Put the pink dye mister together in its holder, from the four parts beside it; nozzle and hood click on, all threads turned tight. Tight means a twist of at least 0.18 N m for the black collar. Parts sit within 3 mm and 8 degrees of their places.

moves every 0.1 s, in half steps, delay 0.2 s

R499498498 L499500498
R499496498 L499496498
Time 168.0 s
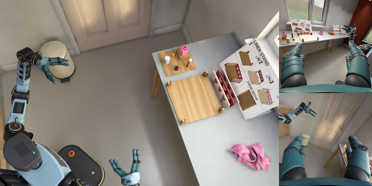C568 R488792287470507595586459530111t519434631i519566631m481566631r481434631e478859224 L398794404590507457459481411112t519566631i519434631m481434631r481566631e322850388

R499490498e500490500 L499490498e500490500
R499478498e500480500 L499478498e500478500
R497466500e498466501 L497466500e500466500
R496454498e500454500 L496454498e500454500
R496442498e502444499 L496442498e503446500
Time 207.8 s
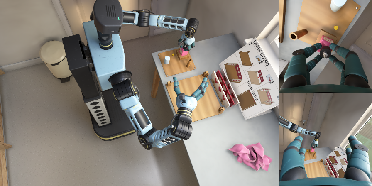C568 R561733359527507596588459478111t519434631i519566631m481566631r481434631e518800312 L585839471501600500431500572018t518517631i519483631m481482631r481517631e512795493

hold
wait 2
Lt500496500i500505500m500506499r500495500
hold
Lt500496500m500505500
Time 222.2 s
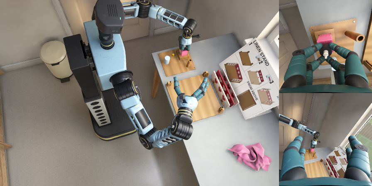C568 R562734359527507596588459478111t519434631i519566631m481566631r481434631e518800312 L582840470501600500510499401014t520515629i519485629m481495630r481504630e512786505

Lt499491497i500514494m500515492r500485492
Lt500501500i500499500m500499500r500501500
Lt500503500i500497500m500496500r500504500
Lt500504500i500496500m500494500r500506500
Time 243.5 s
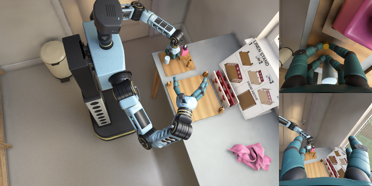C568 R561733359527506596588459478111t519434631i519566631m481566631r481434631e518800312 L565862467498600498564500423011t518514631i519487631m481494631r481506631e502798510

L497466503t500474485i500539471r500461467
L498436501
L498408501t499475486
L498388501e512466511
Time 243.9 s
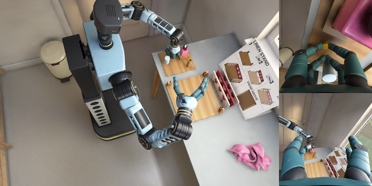C568 R561733359527506596588459478111t519434631i519566631m481566631r481434631e518800312 L565859467498600498564500423008t519512629i519488630m481496631r481505630e502798510

L497376503e513462510
L504374502
L514378501
L539398504
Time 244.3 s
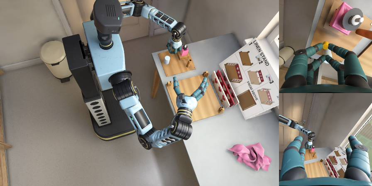C568 R561733359527506596588459478111t519434631i519566631m481566631r481434631e518800312 L565841467498600498564499423008t518512629i519488630m481496631r481505630e504793513

L569428505
L582464505
L575492506
L552510504
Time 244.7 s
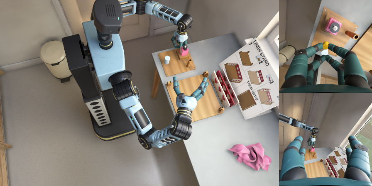C568 R561733359527506596588459478111t519434631i519566631m481566631r481434631e518800312 L572826467497600498564500423008t518512629i519488630m481496631r481505630e509785510

L529516504
L511516504
L503512503
hold
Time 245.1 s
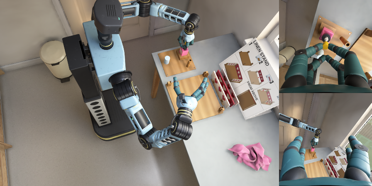C568 R561733359527507596588459478111t519434631i519566631m481566631r481434631e518800312 L581827468497600498564500423008t518512629i519488630m481496631r481505630e514781503

hold
hold
hold
hold
L497502500504500502500
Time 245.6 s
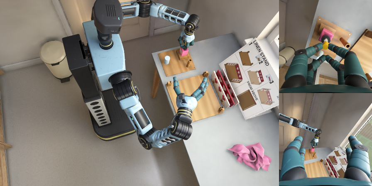C568 R561733359527506596588459478111t519434631i519566631m481566631r481434631e518800312 L582829468498600498564500423008t518512629i519488630m481496631r481505630e514782502

L500504500508500504500
L500504500509500505500
L500504500508500504500
L499502498507500502500t501476487i500540470
hold
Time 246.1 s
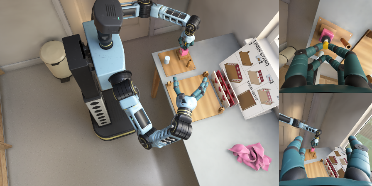C568 R561733359527506596588459478111t519434631i519566631m481566631r481434631e518800312 L582829468496600501564503423008t518512629i519488630m481496631r481505630e515781500

hold
hold
hold
hold
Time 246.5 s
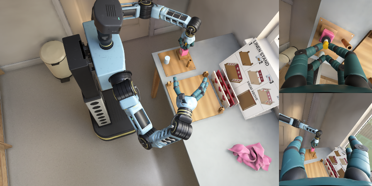C568 R561733359527506596588459478111t519434631i519566631m481566631r481434631e518800312 L582830467495600504564506423008t519512629i519488630m481496631r481505630e516781499

hold
L497500503
L497500503497500500500
hold
L497498503497500503500
hold
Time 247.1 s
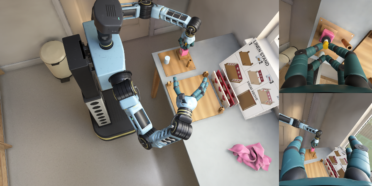C568 R561733359527506596588459478111t519434631i519566631m481566631r481434631e518800312 L582830468495600503564506423008t519512629i519488630m481496631r481505630e516781499

L496498501
hold
hold
hold
hold
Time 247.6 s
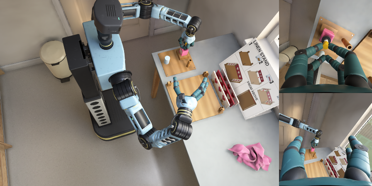C568 R561733359527506596588459478111t519434631i519566631m481566631r481434631e518800312 L582830467494600502564506423008t519512629i519488630m481496631r481505630e516781499

hold
L497500503
L497502503
L497504503
L497506503
L497508503
L496512501
L497514503
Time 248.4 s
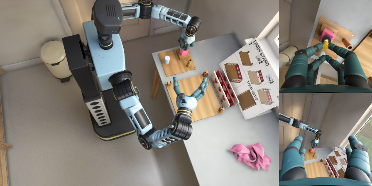C568 R561733359527506596588459478111t519434631i519566631m481566631r481434631e518800312 L582830468494600502564506423008t519512629i519488630m481496631r481505630e516781499

L498516501i501540469
L498518501
L497518503
L497518503
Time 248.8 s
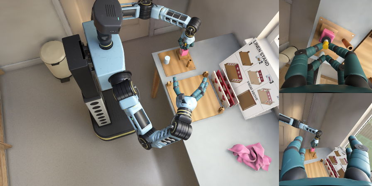C568 R561733358527506596588459478111t519434631i519566631m481566631r481434631e518800312 L582831468494600503564506423008t519512629i519488630m481496631r481505630e516781499

hold
hold
hold
L497502503
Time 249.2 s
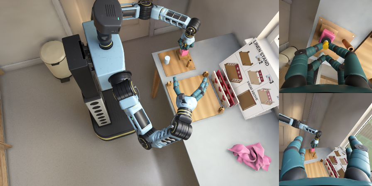C568 R561733359527506596588459478111t519434631i519566631m481566631r481434631e518800312 L582833468494600503564506423008t519512629i519488630m481496631r481505630e516782499

L497494503
L497490503
L496488501
hold
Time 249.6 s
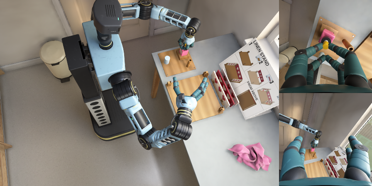C568 R561733359527506596588459478111t519434631i519566631m481566631r481434631e518800312 L582832468494600503564506423008t519512629i519488630m481496631r481505630e516782499

hold
hold
Li501540468
hold
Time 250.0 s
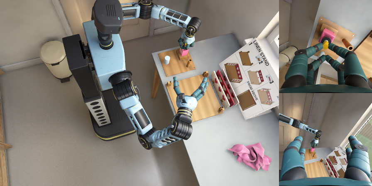C568 R561733359527506596588459478111t519434631i519566631m481566631r481434631e518800312 L582831468494600502564506423008t519512629i519488630m481496631r481505630e516781499

Li501540468
Li501540468
Li501540468
L498500501i501540468
L498504501i501540468
L498506501i501540468
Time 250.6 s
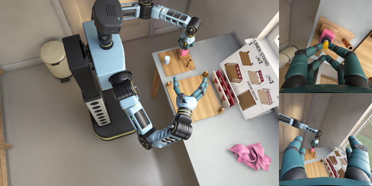C568 R561733359527506596588459478111t519434631i519566631m481566631r481434631e518800312 L582831468493600502564506423008t519512629i519488630m481496631r481505630e516781499

L496506501t499476487i502540468
L496504501i502540468
Li502540468
Li502540468
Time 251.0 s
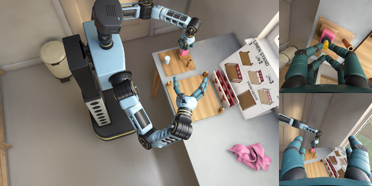C568 R561733359527506596588459478111t519434631i519566631m481566631r481434631e518800312 L582832468493600502564506423008t518512629i519488630m481496631r481505630e516781499

Li502540468
Li502540468
Li502540468
Lt501482492i501533479m500532477r500469478
Lt500494498i501512495m500512494r500488494
Lt500501500i500499500m500499500r500501500
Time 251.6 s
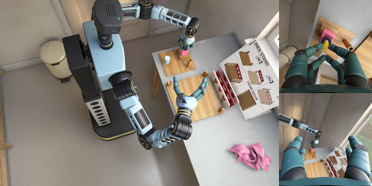C568 R561733359527506596588459478111t519434631i519566631m481566631r481434631e518800312 L582832468494600502564506423008t518512629i519488630m481496631r481505630e516782499

Lt500503500i500497500m500497500r500503500
Lt500504500i500495500m500495500r500505500
Lt500518501i500483500m500478500r500521500
Lt500520501i500483500m500477500r500522500
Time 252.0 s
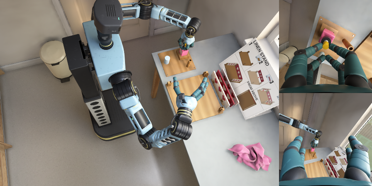C568 R561733359527506596588459478111t519434631i519566631m481566631r481434631e518800312 L582832468494600502564506423013t518515630i519486631m481493632r481507631e516782499

Lt500512501i500488500
Lt501502500m500491499
Li500499500
hold
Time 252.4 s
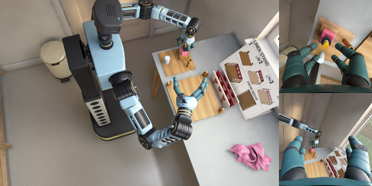C568 R561733359527506596588459478111t519434631i519566631m481566631r481434631e518800312 L582832468493600502564506423046t518533631i519470631m481473632r481527631e516782499

Lt500499500
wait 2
L487498500498510494500
L476498499498520488500
L460500499498534481500
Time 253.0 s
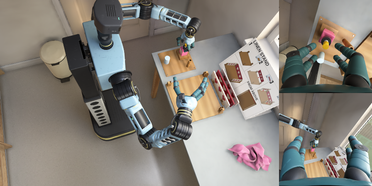C568 R561733359527506596588459478111t519434631i519566631m481566631r481434631e518800312 L582832468493600502564506423045t519531631i519469631m481470631r481530631e516782499

L449500498498544478500
L442500496497550477500
L438500494495554475500e446526567
L438500494497554474500
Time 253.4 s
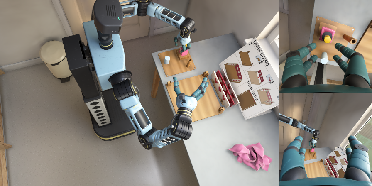C568 R561733359527506596588459478111t519434631i519566631m481566631r481434631e518800312 L576832467504600502548499412045t519530631i519469631m481470631r481530631e511784507

L438500494497556474500
L439500495497556474500
L439500495495556475500
L439502495495556475500
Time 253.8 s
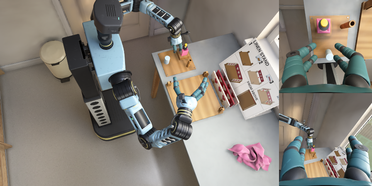C568 R561733359527506596588459478111t519434631i519566631m481566631r481434631e518800312 L567832466519598497519493402045t519530631i519469631m481470631r481530631e502788518

L439502495495554475500
L441502494497554474500
L441504494497556474500
L449510495497556474500
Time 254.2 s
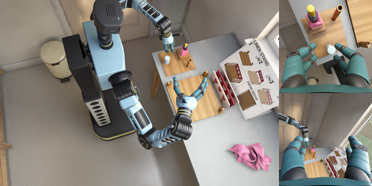C568 R561733359527506596588459478111t519434631i519566631m481566631r481434631e518800312 L558832465531594487487491401045t519530631i519469631m481470631r481530631e491789527

L459522495497556474500
L476538493496554473500
L489552493494554474500
L499552496497546477500
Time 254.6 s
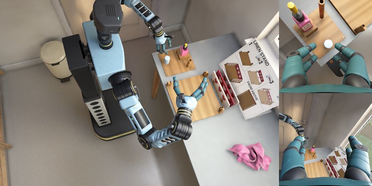C568 R561733359527506596588459478111t519434631i519566631m481566631r481434631e518800312 L551835463539589475456494410045t519530631i519469631m481470631r481530631e480789534

L502548496498538481500
L503534497499526486500
L502522499498518491500
L498512501
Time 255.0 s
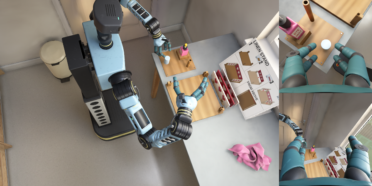C568 R561733359527507596588459478111t519434631i519566631m481566631r481434631e518800312 L551842462541584464436498423045t519530631i519469631m481470631r481530631e474790536

hold
L498502501499502498500
hold
hold
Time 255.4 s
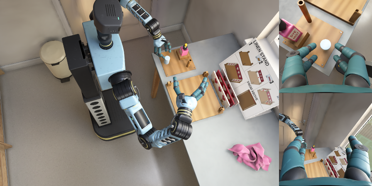C568 R561733359527507596588459478111t519434631i519566631m481566631r481434631e518800312 L551845462541582460430500428045t519530631i519469631m481470631r481530631e473791536

hold
L499512498
L502526496
L503540495
L505548493
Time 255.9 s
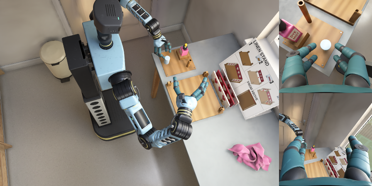C568 R561733359527507596588459478111t519434631i519566631m481566631r481434631e518800312 L551845461542582460430500429045t519530631i519469631m481470631r481530631e473791536

L505544493
L502538493
L502524496
L500516497
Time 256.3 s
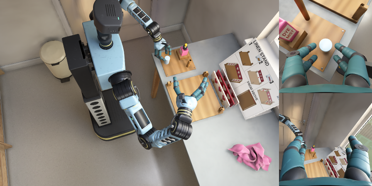C568 R561733359527507596588459478111t519434631i519566631m481566631r481434631e518800312 L552852460541582460430500429045t519530631i519469631m481470631r481530631e474794534

hold
hold
hold
hold
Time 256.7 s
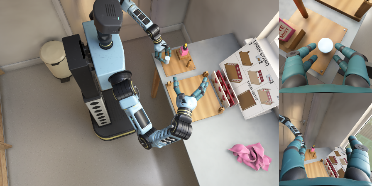C568 R561733359527507596588459478111t519434631i519566631m481566631r481434631e518800312 L553856460541582460430500429045t519530631i519469631m481470631r481530631e475796533

Lt500495500i500505500m500505500r500495500
hold
Lt500495500i500505500m500505500r500495500
Lt500499500i500501500m500502500r500498500
Lt500493499i500510498m500511498r500490498
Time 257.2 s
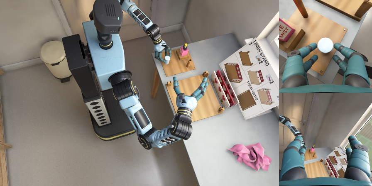C568 R561733359527507596588459478111t519434631i519566631m481566631r481434631e518800312 L553856460542582460430500429041t519528631i519471631m481471631r481528631e475796533

Lt500499500i500501500m500501500r500499500
Lt500494499i500509498m500509498r500491498
Lt500490497i500516495m500513496r500487496
L497494503t500491497i500515496m500511496r500489496
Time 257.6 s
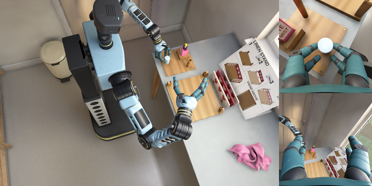C568 R561733359527506596588459478111t519434631i519566631m481566631r481434631e518800312 L553856460542582460430500429032t519524631i519476631m481479630r481521630e475796533

L495474504t500492498i500512497m500505498r500495498
L494446505t500495499i500509498m500497501r500502501
L491412508t500496500i500507499m500494503r500506503
L489384509t500497500i500505499m500493503r500507503
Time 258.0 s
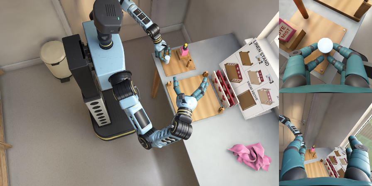C568 R561733359527506596588459478111t519434631i519566631m481566631r481434631e518800312 L553854460542582460430500429030t519523630i519476631m481489627r481511627e474796533

L488368510t500497500i500504499r500506502
L490360510t500498499m500496501r500504501
L511366517i500503499m500497500r500503500
L536382525m500497500r500502500
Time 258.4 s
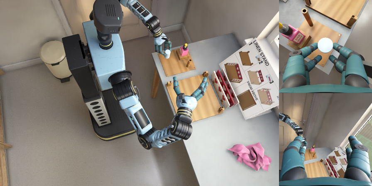C568 R561733359527506596588459478111t519434631i519566631m481566631r481434631e518800312 L551836461542581460430501428032t519524631i519476631m481482630r481518630e473790536

L571416533t500498500i500503500r500502501
L599448538i500503500
L617474541r500501500
L621492543
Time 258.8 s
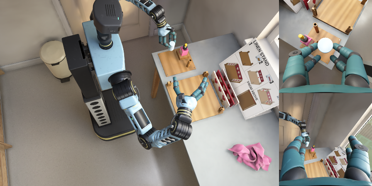C568 R561733359527506596588459478111t519434631i519566631m481566631r481434631e518800312 L558819465541582460430500429032t519524631i519475631m481479630r481521631e476783537

L604516539e560500466
L582536531
L551548521i500503499
L526546512
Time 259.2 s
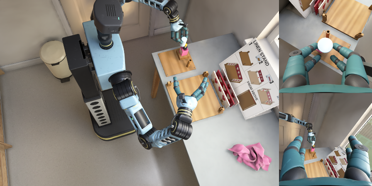C568 R561734359527507596588459478111t519434631i519566631m481566631r481434631e518800312 L577818472540582459430499429032t519524631i519475631m481479630r481521630e487783532

L508540506t500499500m500499501
L501530504
L498520501
L498510501r500501501
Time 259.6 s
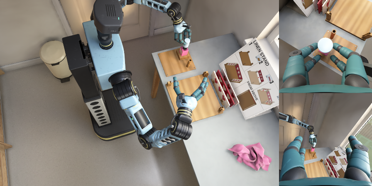C568 R561733359527507596588459478111t519434631i519566631m481566631r481434631e518800312 L582825474541582459430500429033t519524631i519475631m481478631r481521630e490785530

Li500502500
hold
hold
L498500501t500496499i500506499m500504499r500496499
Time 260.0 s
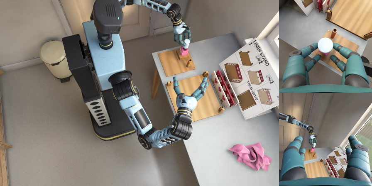C568 R561733359527507596588459478111t519434631i519566631m481566631r481434631e518800312 L582827474541582460430500429033t519524632i519475631m481478631r481522631e490786529

L498502501t500486495i500521493m500518493r500482493
L498506501t500476490i500535483m500532484r500468484
L497510500t500470485i500544473m500537476r500463476
L496514501m500525483r500475483
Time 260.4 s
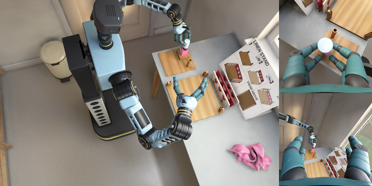C568 R561733359527506596588459478111t519434631i519566631m481566631r481434631e518800312 L582827474542582460430500429030t519522631i519476631m481487628r481513628e490786529

L496518501t500470486i500545472m500524484r500476484
L497522503
L498522501t500471486
L498522501
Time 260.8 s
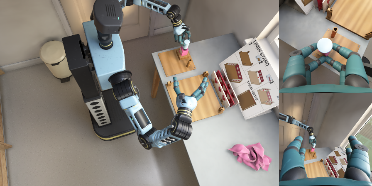C568 R561733359527506596588459478111t519434631i519566631m481566631r481434631e518800312 L582830474541582460430500429028t519521630i519477631m481495625r481505625e490787529

L498522501
L497522500
L496522501
L497520500
